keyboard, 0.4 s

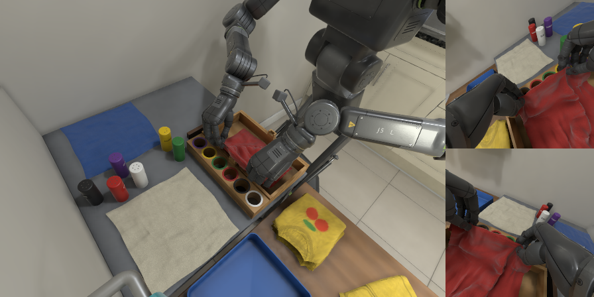R 42 520 439, 16 94 -31, -76 -8 -65, 0, tips 14 50 121, 23 57 125, 4 58 125, -13 52 122, -28 54 109. L 133 513 335, -5 98 18, 80 -7 59, 0, tips 18 -49 121, 20 -60 127, 4 -51 124, -12 -48 122, -27 -51 109. Base. Camera 608, 6 78 62, 100 -8 0

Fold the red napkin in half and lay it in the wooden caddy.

R> d9 r3 w9 L> d10 r3 w9
